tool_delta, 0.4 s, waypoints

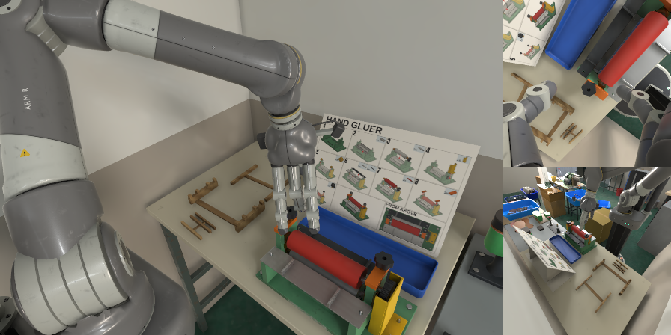R 72 409 530, 17 98 13, -18 16 -97, 89, tips 0 -58 176, 30 125 157, 0 55 178, -30 125 157. Base. Camera 1518, -6 55 83, 99 10 0

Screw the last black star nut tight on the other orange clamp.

R517503478508507489501t500500500i500499501m500500500r500499500 B500500500
